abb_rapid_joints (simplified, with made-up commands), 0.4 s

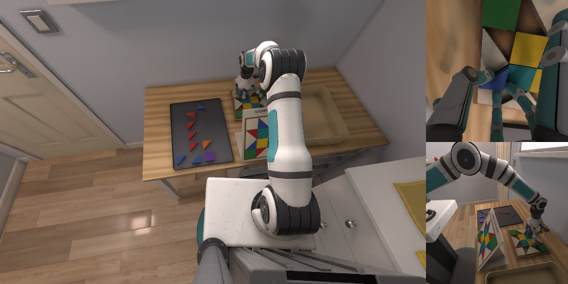R joints -4 59 69 -6 47 -132, 747 33 37, 9 -8 -99, -77 63 -12, 26, tips 0 -20 147, 109 -36 132, 13 18 147, -13 17 146, -105 -34 136. Torso joints 672. Base. Camera 7 190 818, 46 2 -89, 4 -100 0
MoveAbsJ [-4.4,58.9,69.2,-6.4,47.2,-132.1], v10, fine, tool0;
g_MoveTo 26.4;
Set_thumb [0.0,-20.4,147.0];
Set_index [109.4,-35.8,132.4];
Set_middle [12.6,17.6,146.7];
Set_ring [-12.6,17.3,146.3];
Set_little [-105.1,-34.4,135.9];
Set_torso [671.5];
Set_base [0.0,0.0,0.0];

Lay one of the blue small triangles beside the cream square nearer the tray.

MoveAbsJ [-3.4,60.5,66.1,-2.7,50.9,-135.5], v40, fine, tool0;
g_MoveTo 22.9;
Set_thumb [0.0,-17.9,146.6];
Set_index [110.9,-36.2,131.0];
Set_middle [11.6,16.4,146.0];
Set_ring [-11.9,16.0,146.2];
Set_little [-109.8,-35.9,131.1];
